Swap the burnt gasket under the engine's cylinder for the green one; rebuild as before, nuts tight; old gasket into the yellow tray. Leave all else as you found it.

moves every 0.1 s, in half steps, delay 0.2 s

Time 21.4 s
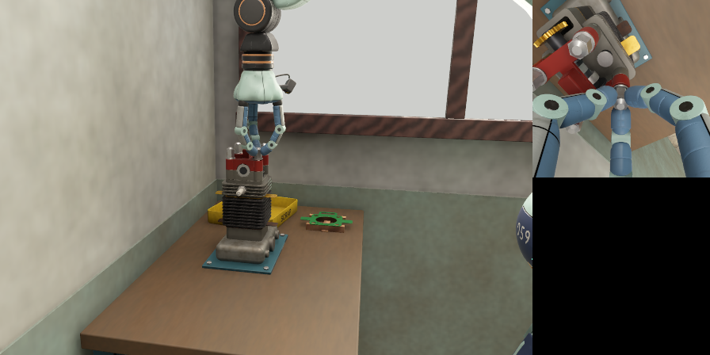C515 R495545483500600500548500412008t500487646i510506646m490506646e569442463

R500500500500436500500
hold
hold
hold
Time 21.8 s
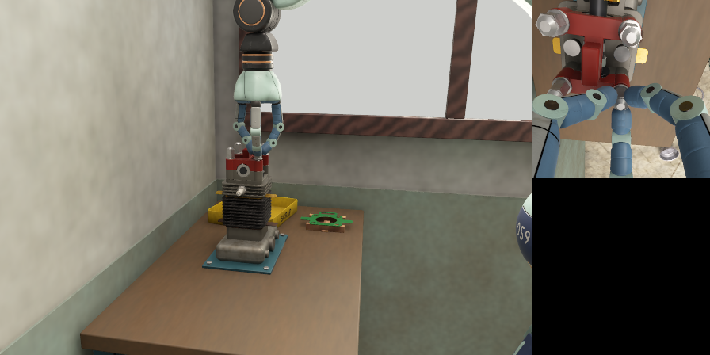C515 R495545483500600500584500446008t500488646i510506646m490506646e569442463

Rt500506497i493495496m508496496
Rt500501500i499500500m501500500
Rt500498500i502501500m498501500
R500500500t500497500i502501500m497502500
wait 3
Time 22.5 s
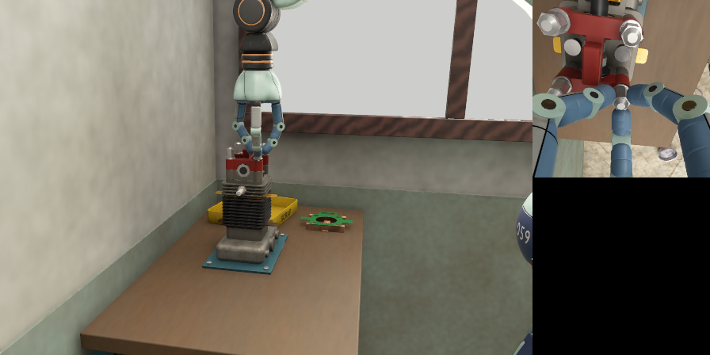C515 R495545483500600500584500445015t500484646i513507646m487508646e569442463

Rt500499500i502501500m499500500
R500498500500506500500m498501500
R500496500500520500500t500498500
R500492500500548500500t500499501
R500488500501584501500t500499501m499500501
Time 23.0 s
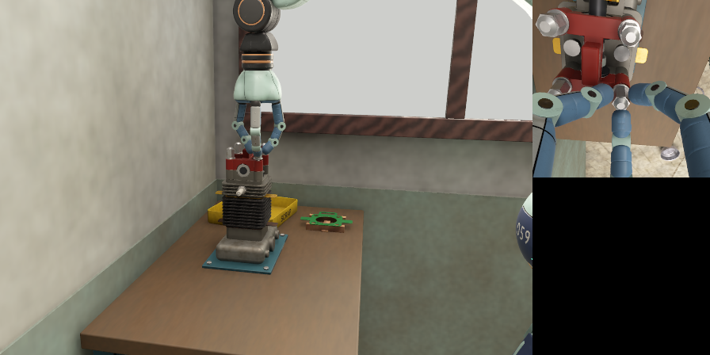C515 R495544483500600500580500440018t500483646i514508646m485509646e569442463

R500490500501606501500i501501501
R500496500500610500500i501501500
R500500500500612500500
R500500500501610499500
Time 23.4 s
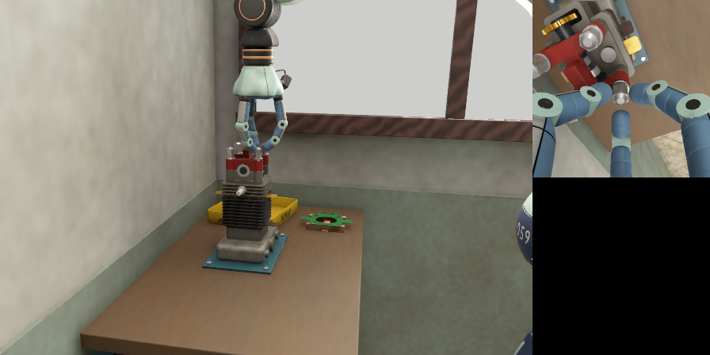C515 R495543483500600500519500402020t500482647i515509647m484509647e570441463

R500500500501612499500
R500500500501612501500
R500500500501612501500
R500500500500612500500
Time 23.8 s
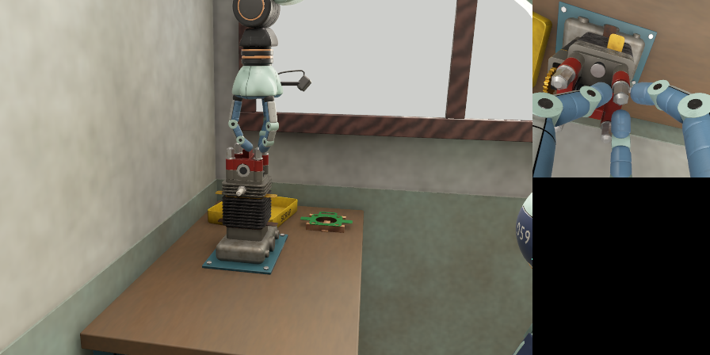C515 R495543483500600500439500421020t500482647i516509646m484509647e570441463

R500500500500612500500
R500500500501610501500
R500500500501610501500
R500500500500612500500
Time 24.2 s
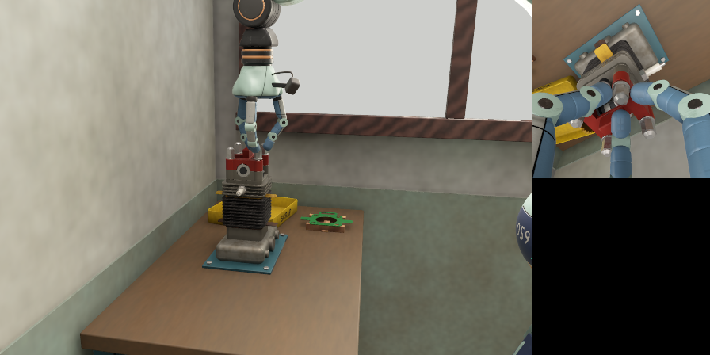C515 R495543483500600500400500493020t500482647i516509646m484509647e570441463

R500500500500610500500
R500500500500612500500
R500500500501612501500
R500500500503610500500
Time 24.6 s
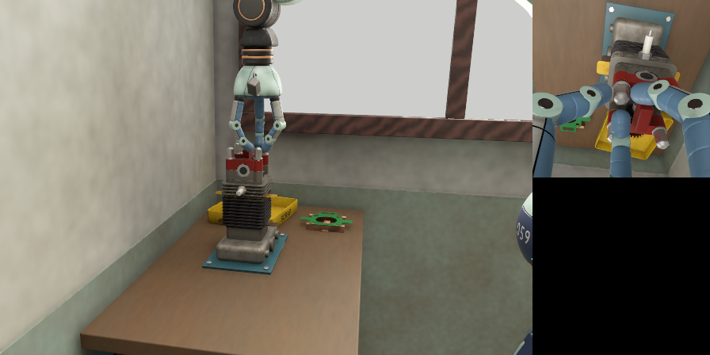C515 R495543483500600500430500571020t500482647i516509646m484509647e570441463

R500500500500610500500
R500500500500614500500
R501502501501612501500
R500504500503612500500
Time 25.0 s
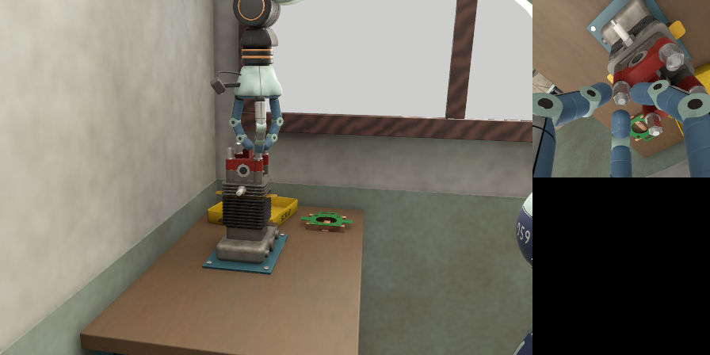C515 R495543483500600500506500600020t500482647i516509646m484509647e570441463

R500506500500614500500
R500510500501610501500
R500510500501584501500
R500506500500542500500
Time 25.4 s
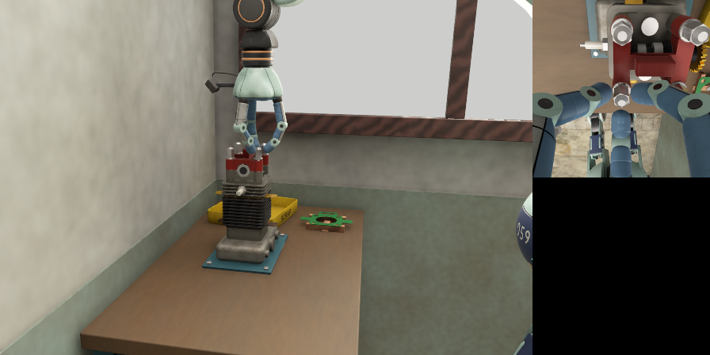C515 R495544483500600500579500561020t500482647i516509646m484509647e570442463

hold
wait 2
Rt500505500i496498501m505497500
hold
Rt500506500i496498500m505497500
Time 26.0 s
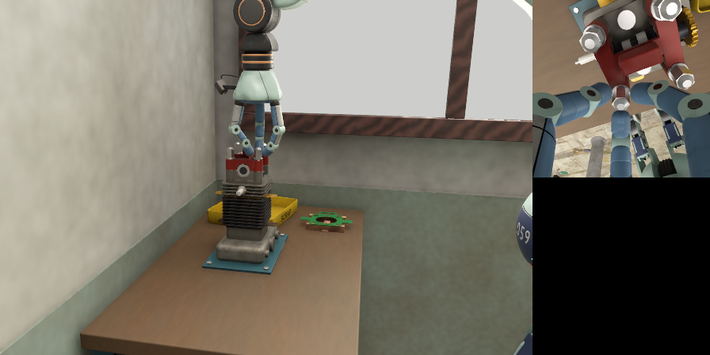C515 R495545483500600500589500546020t500482647i516509646m484509647e569442463

Ri495497500m505497500
Rt500500499i495497499m501500499
R500500500t500504498i497498498m504498498
Rt500509496i491495494m510494494
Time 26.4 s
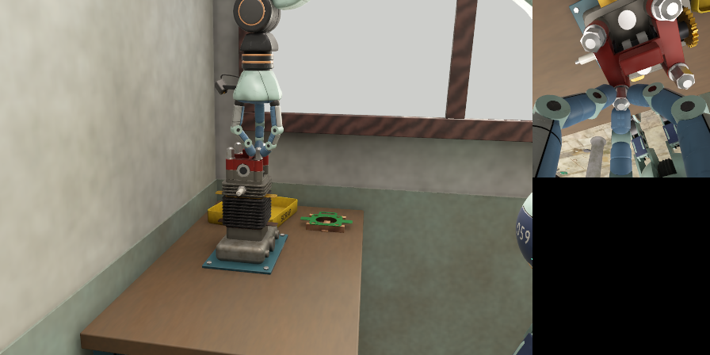C515 R495545483500600500589500546011t500487648i512507648m489506648e569442463

Rt500512495i488493492m514492492
R500500500500492500500
R500500500500480500500t500510495
R500498500500452500500
R500498500500418500500
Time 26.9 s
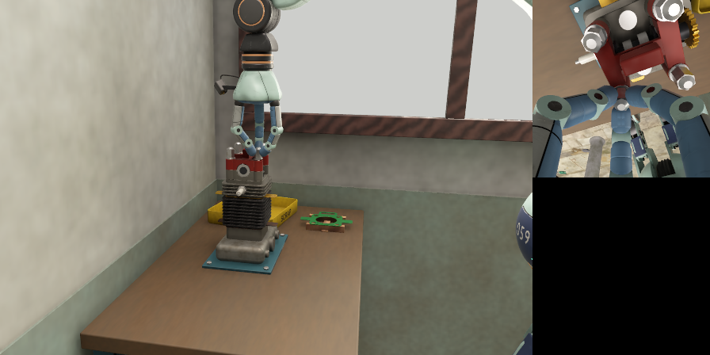C515 R495545483500600500587500550009t500488647i511507647m489506647e569442463

R500500500500398500500m513492492
R500498500499390499500t500512494i487491492m515491491
R500498500499388499500t500513493i485490490m516490489
R500500500499386499500i484490490m517490489
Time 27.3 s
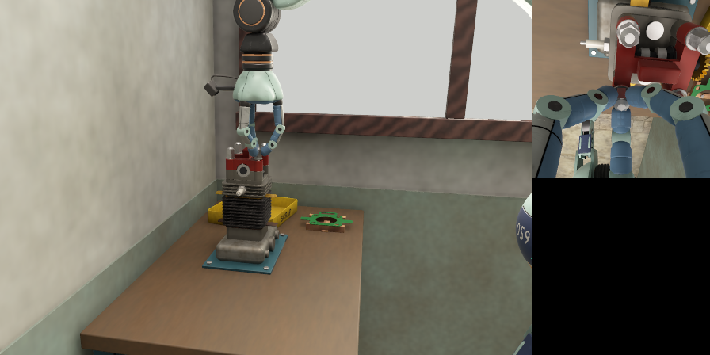C515 R495545483500600500540500592009t500488647i511507647m489506647e569442463

R500498500499388501500
R500498500499388501500
R500498500499386499500
R500498500499386499500
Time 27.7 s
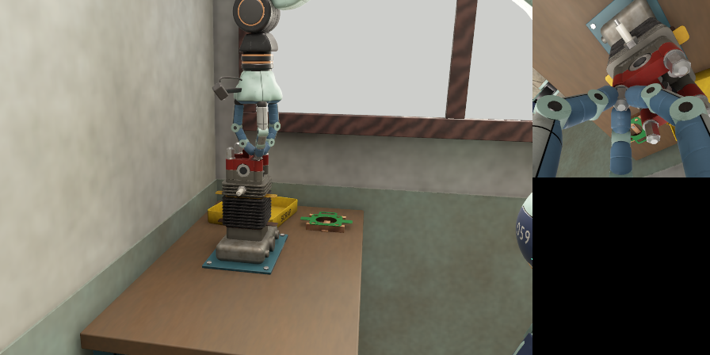C515 R495545483500600500458500591008t500488646i510507646m490506647e569442463

R500500500499390499500
R500498500500390500500
R500498500500390500500
R500500500499390499500
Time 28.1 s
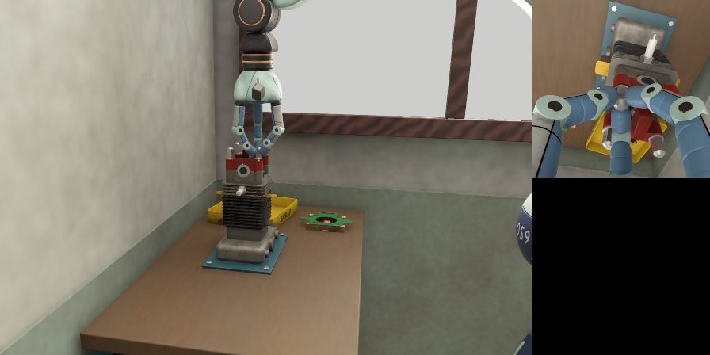C515 R495545483500600500404500527008t500488646i510506646m490506647e569442463

R500498500499386499500
R500498500499388499500
R500500500499388499500
R500500500500388500500
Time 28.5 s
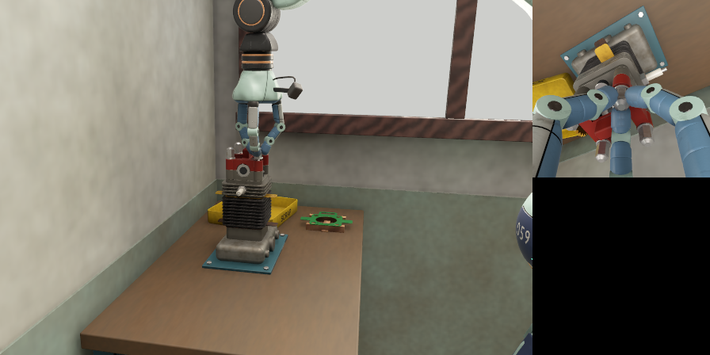C515 R495545483500600500416500446008t500488646i510507646m490506647e569442463

R500498500499388501500
R500498500499388499500
R500498500499386499500
R501496499499388499500
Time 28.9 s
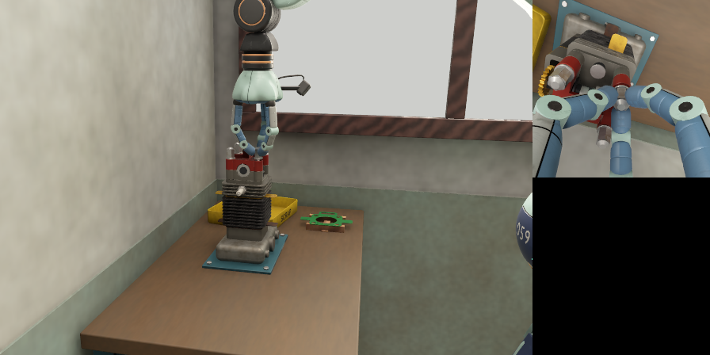C515 R495545483500600500485500401008t500488646i510507646m490506647e569442463

R501494499500388500500
R500494500500390500500
R500494500500414500500
R500494500500458500500
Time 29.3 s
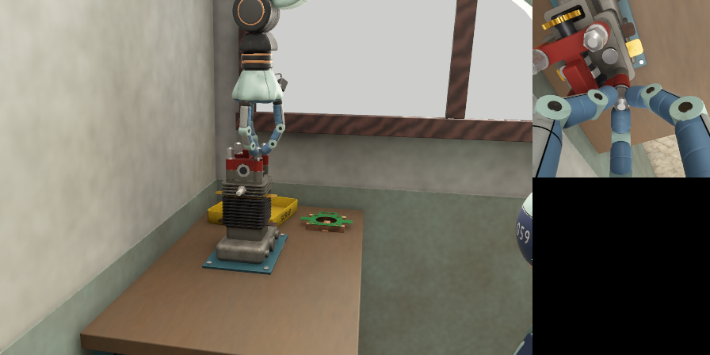C515 R495545483500600500565500424008t500488647i510506646m490506647e569442463

hold
hold
Rt500510495i488492492m513492492
Rt500503499i496497498m504497498
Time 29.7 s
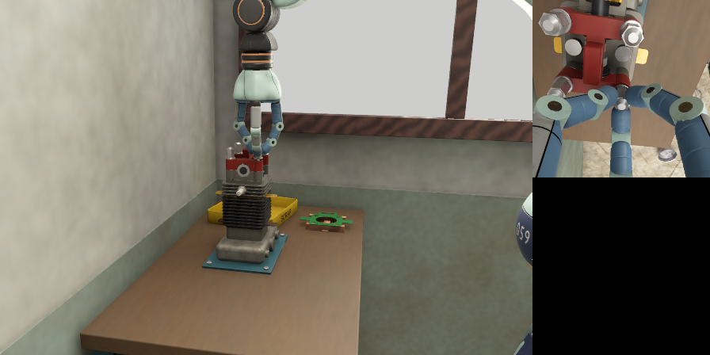C515 R495545483500600500584500445008t500488647i511507647m490506647e569442463

Rt500499500i501501500m499500500
Rt500497500i503502500m497502500
Rt500495499i504502499m496502499
hold
Ri502501500m497502500
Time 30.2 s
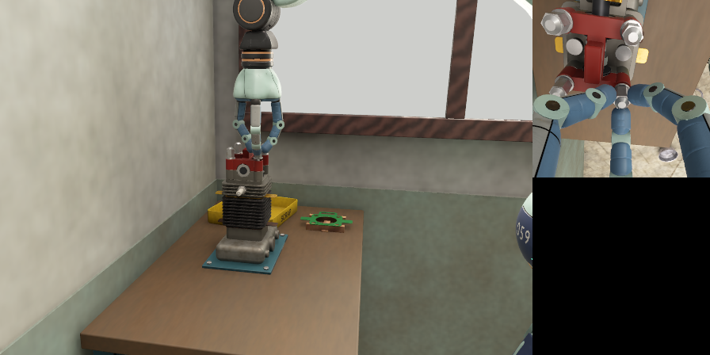C515 R495544483500600501584500445015t500485647i513508647m487507647e570442463

Rt500499500
R501500499500502500500
R500498500500514500500
R500496500500532500500
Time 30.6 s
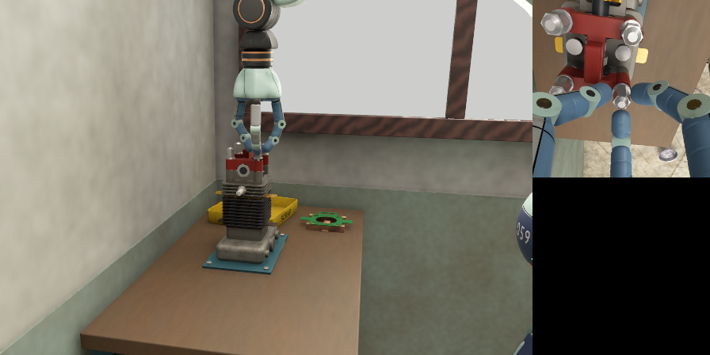C515 R495544483500600500583500445020t500482646i515509647m484509647e570442463

R500494500500566500500
R500492500500596500500
R500494500500610500500
R500498500501612501500
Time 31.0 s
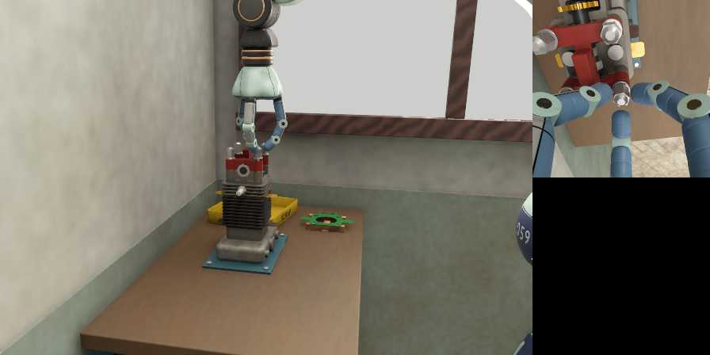C515 R495542483500600500549500413020t500482646i515509647m484509647e570441463

R500500500501614501500
R500500500500612500500
R500500500500614500500
R500502500500614500500
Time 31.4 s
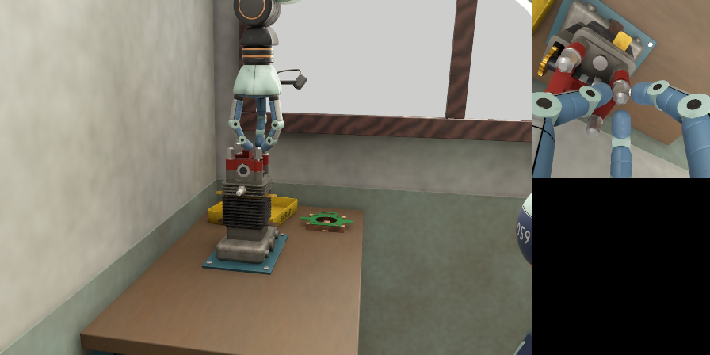C515 R495542483500600500467500406020t500482646i515509647m484509647e570441463

R500500500501612499500
R500500500503614500500
R500504500501614501500
R500506500501614501500
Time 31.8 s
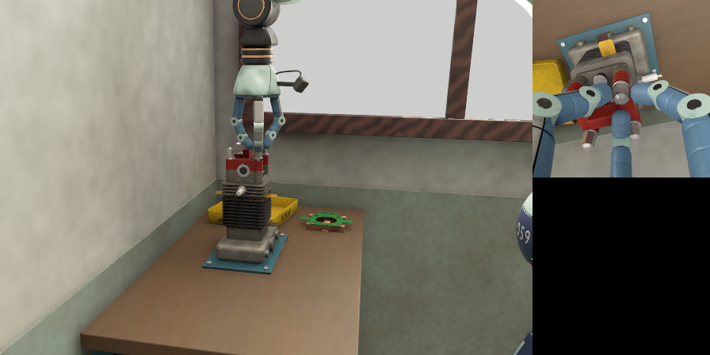C515 R495542483500600500407500464020t500482646i515509647m484509647e570441463

R501510501500616500500
R500512500500606500500
R500510500500566500500
hold
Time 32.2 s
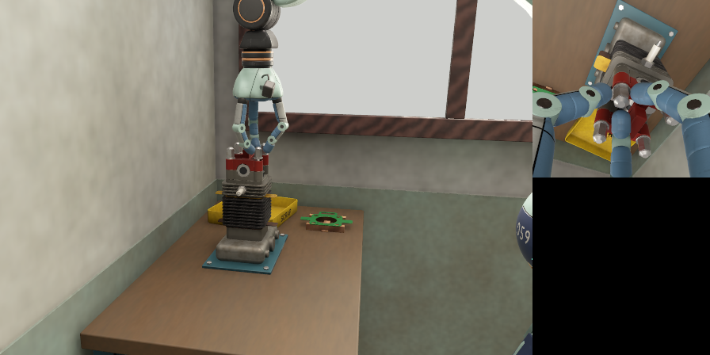C515 R495544483500600500411500545020t500482646i515509647m484509647e569442463

R500500500500504500500
hold
hold
Rt500504500i496497500m505497500
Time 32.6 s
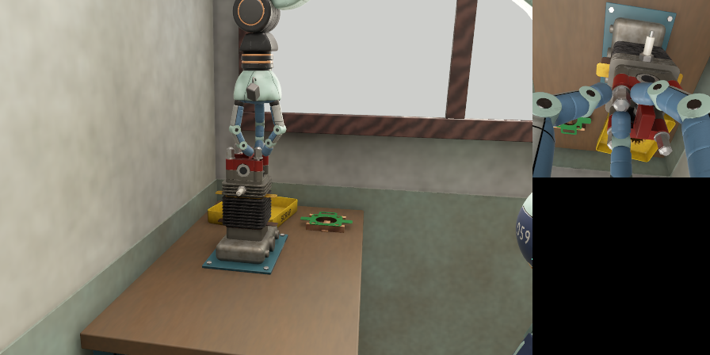C515 R495545483500600500416500555020t500482646i515509647m484509647e569442463

hold
Rt500504500i496497500
Rt500504501i495497500m505497500
Rt500504501i499500500m501500500
Rt500502499i496498498m504498498
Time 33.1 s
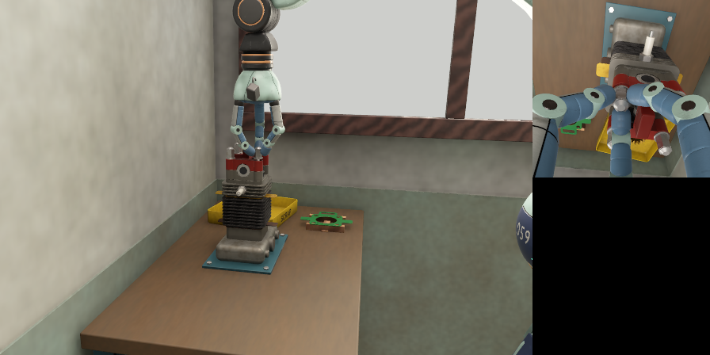C515 R495545483500600500416500555012t500486646i512507647m488507647e569442463

Rt500506496i490494494m510494494
Rt500511493i484491490m516490490
R500500500500498500500t500512493i483490489m517490489
R500500500500486500500i484491490
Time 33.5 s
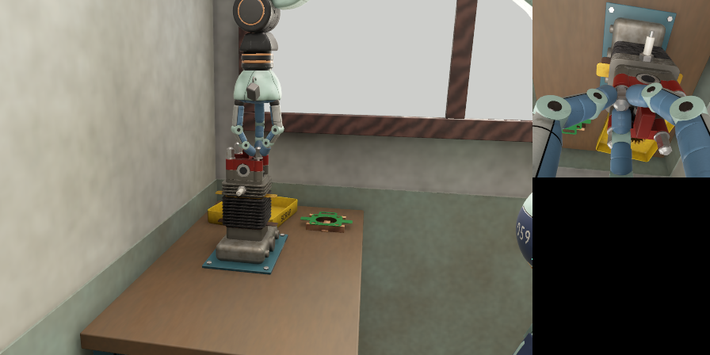C515 R495545483500600500416500555009t500487646i511506647m489506647e569442463

R500500500500466500500
R500498500500432500500
R500498500500404500500
R500498500499390501500
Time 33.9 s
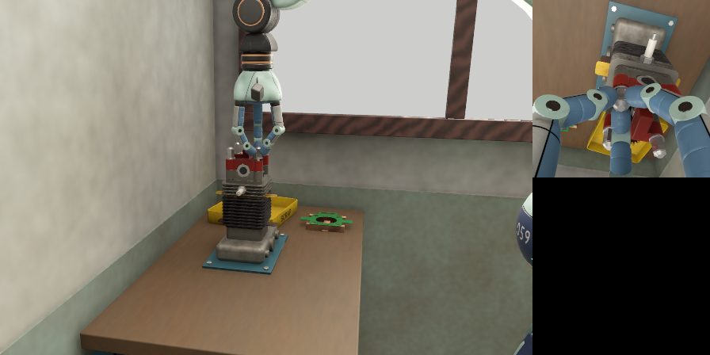C515 R495545483500600500407500537008t500488646i510506646m489506646e569442463

R500498500499388499500
R500498500499388499500
R500498500499386499500
R500498500500386500500
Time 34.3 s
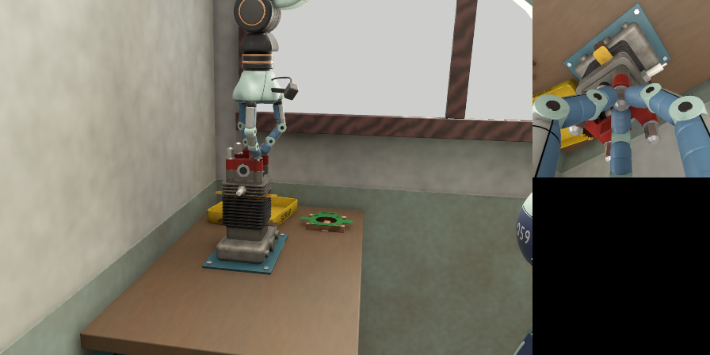C515 R495545483500600500410500457008t500488646i510506646m489506646e569442463

R500500500500388500500
R500500500499388499500
R500500500499386499500
R500500500499388499500
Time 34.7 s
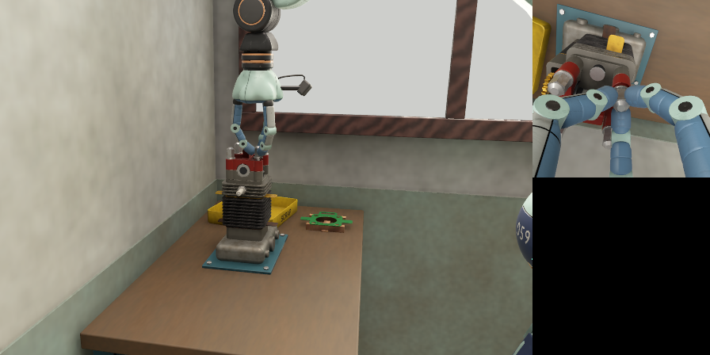C515 R495545483500600500474500403008t500488646i510506646m489506646e569442463

R501498499500390500500
R500496500499388501500
R500494500497396500500
R500496500499434499500
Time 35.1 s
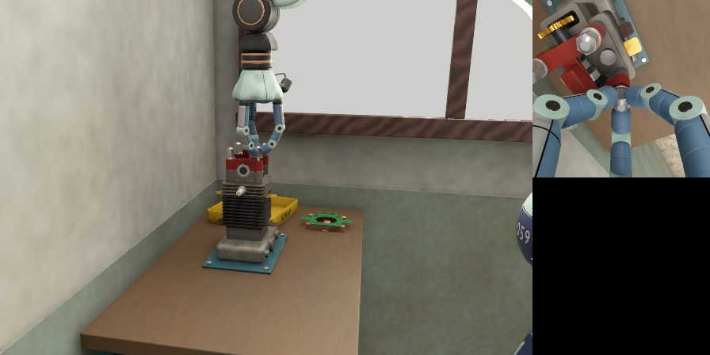C515 R495544483500600500556500417008t500488646i510506646m489506646e570442463

R500500500500478500500
hold
R500500500500500500500
R500498500
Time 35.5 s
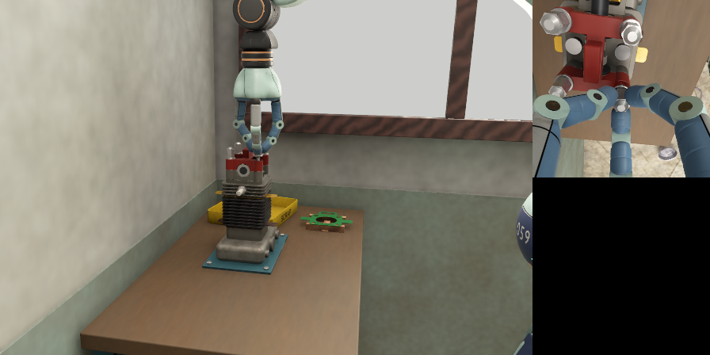C515 R495544483500600500584500446008t500488646i510506646m489506646e570442463

R500492500
R500484500
R500474500
R500466497500502500500
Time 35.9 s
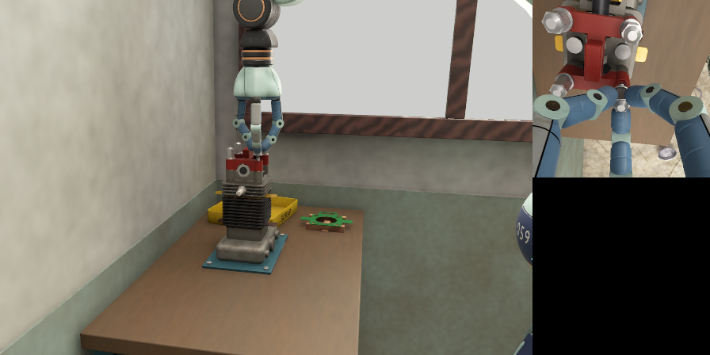C515 R495542483500600500584500446008t500488646i510506646m489506646e570441463

R498466486500510500500
R495470470500522500500
R489482448500550500500
R487494428501578499500
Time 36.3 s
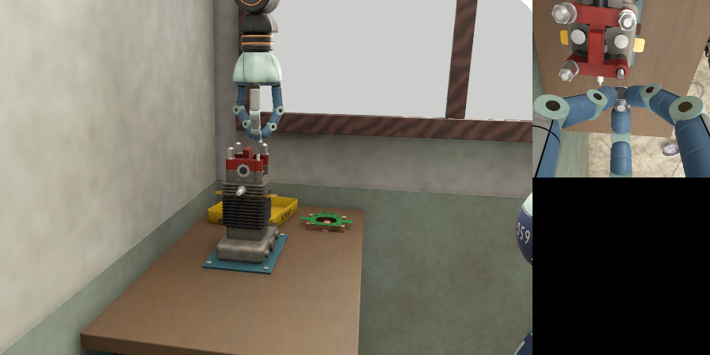C515 R494535480500600500579500439008t500488646i510506646m489506646e572438461

R485500417503594500500
R484502410501604501500
R485512411499606501500
R485524414500608500500
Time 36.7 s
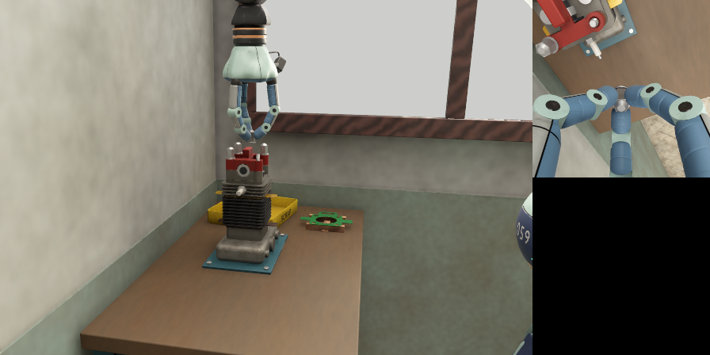C515 R491534462500600501523501403008t500488646i510506646m489506646e571438453

R487546428500606500500
R490566444501608501500
R495582470501606501500
R496592487500604503500
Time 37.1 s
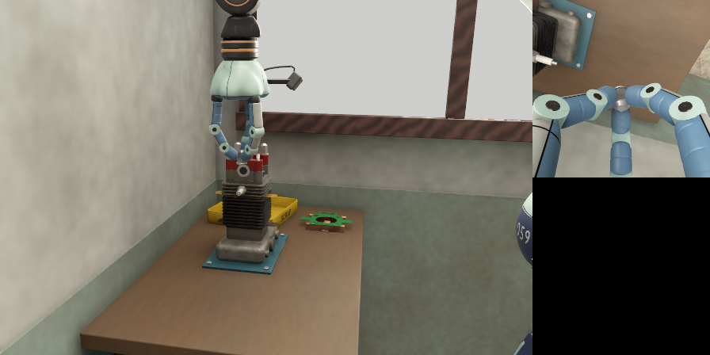C515 R488544446500600501445501416008t500488646i510506646m489506646e566443446

R499594496499580501500
R501598499499554501500
R501600501500528500500
R501600501
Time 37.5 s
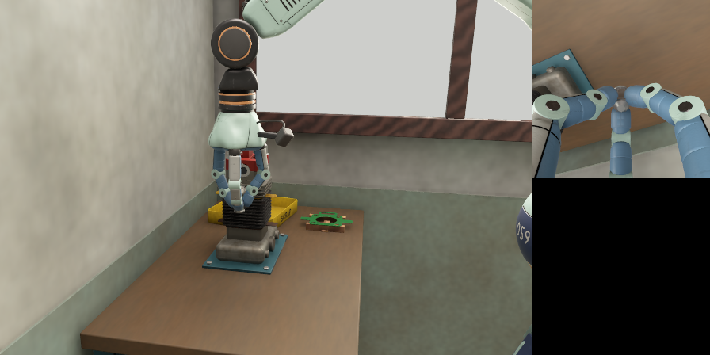C515 R488565444500600500407500464008t500488646i510506646m489506646e559453446

R500592500
R501584499
R500568500
R500558500
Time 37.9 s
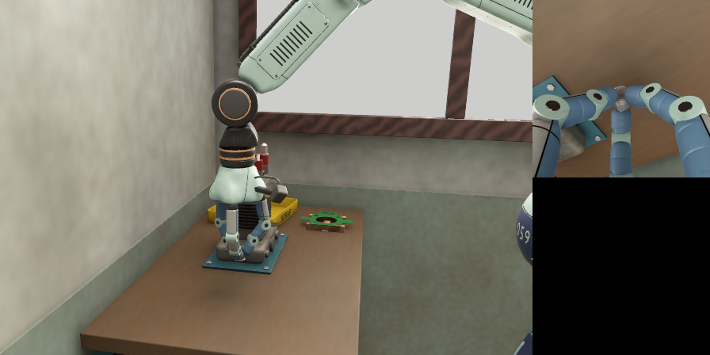C515 R488586444501600500405501467008t500488646i510506646m489506646e553466445

R500546500
R500532500m516492490
R500520500
R500514500
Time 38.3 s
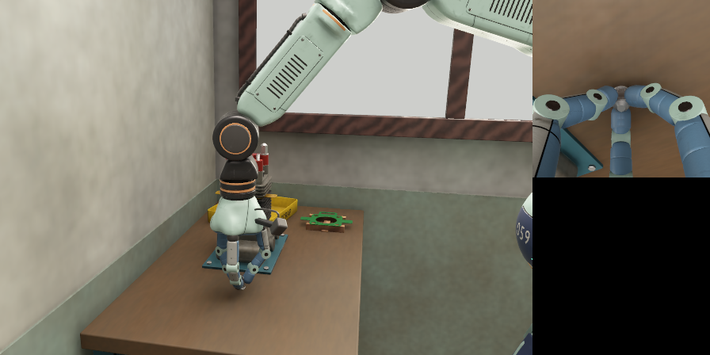C515 R488596445501600500406501467008t500488646i510506646m490506646e550473445

R500508500
R500502500
hold
hold
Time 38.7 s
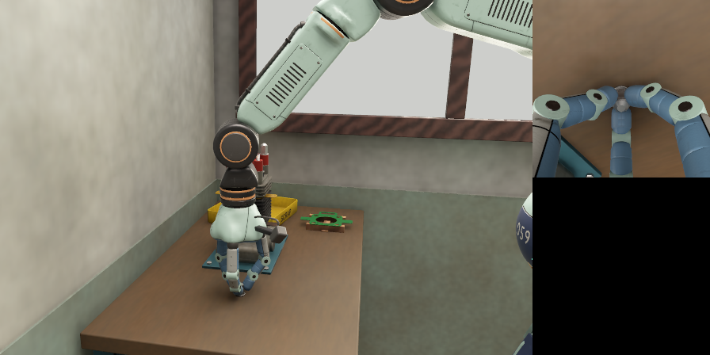C515 R488598445501600500406501467008t500488646i510506646m490506646e550475445

Rt500506497i492495496m508496496
Rt500499500i499500500m501500500
Rt500498500i502501500m498501500
Rt500496500i504502500m497502500
hold
Rm498501500
R500500500i502501500m498501500
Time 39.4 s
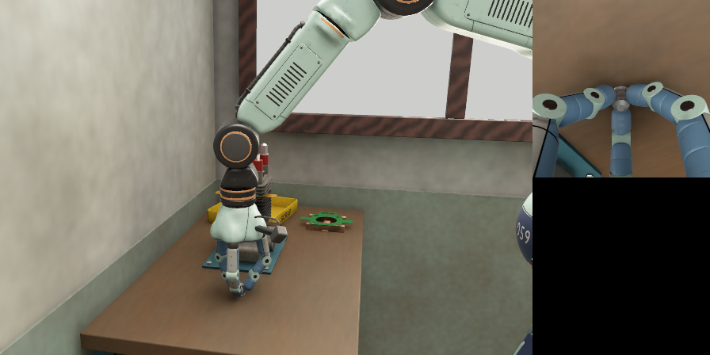C515 R488598445501600500406501467014t500485646i513507647m487507647e550475445

Rt500499500i501501500
R500490500
R500470500
R500448500501518501500
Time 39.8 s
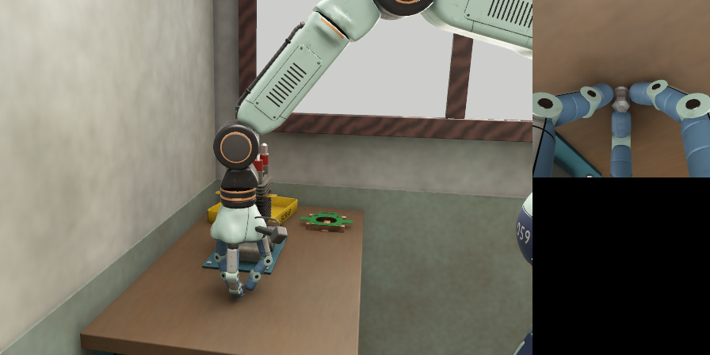C515 R488598445501600500406501467019t500483646i515508647m485509647e550474445

R500432500501550501500m499500500
R500422500500576500500
R500416500500590500500
R500408500500600500500
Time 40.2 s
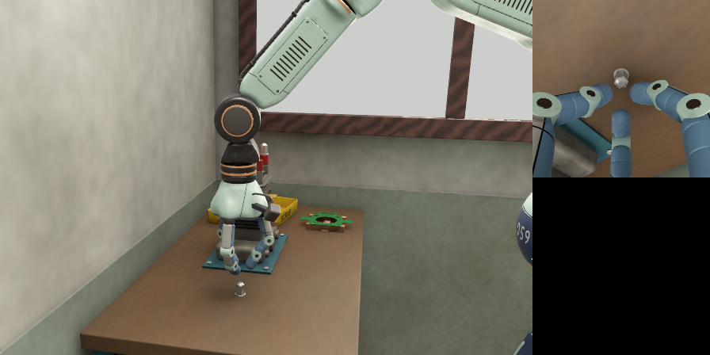C515 R488584444500600500400500500019t500482646i515509647m485509647e554464445

R500408500500604500500
R499410501500604500500
R499412501501600499500
R498412504501600499500
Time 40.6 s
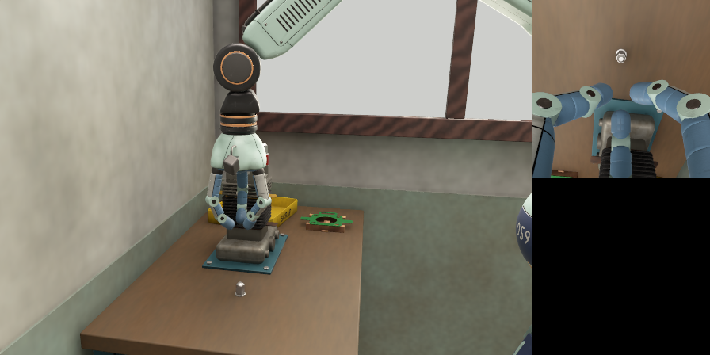C515 R488563445500600500428500570020t500482646i515509647m484509647e560452446

R497410511501602501500
R496416528501602501500
R493428546500602500500
R489448563500602500500
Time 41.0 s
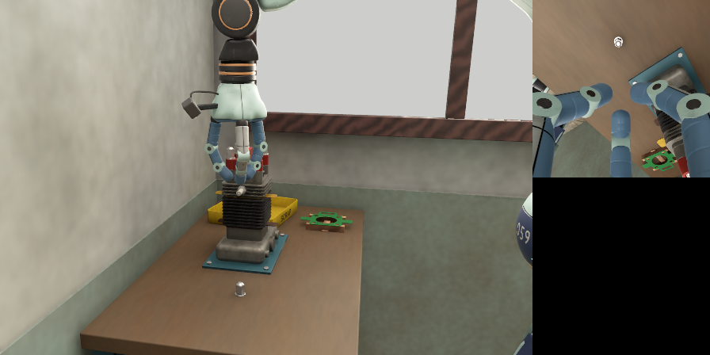C515 R488544448499600500497500600020t500482646i515509647m484509647e566443447

R486468577500602500500
R485488586501600499500
R485500588501600499500
R485506588501586501500
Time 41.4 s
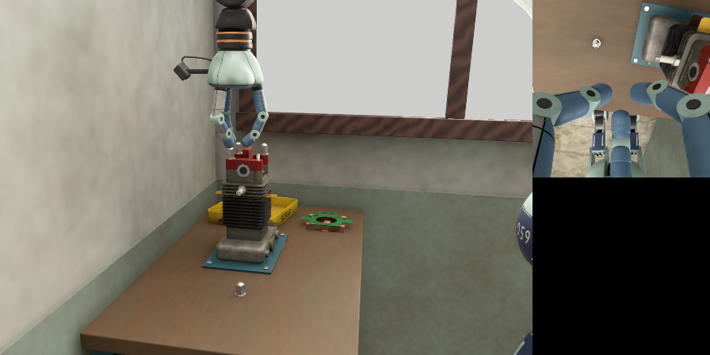C515 R485536464500600500568500573020t500482646i515509647m484509647e566444454

R485508588501560501500
R487516573500534500500
R492532551
R494538527503502500500
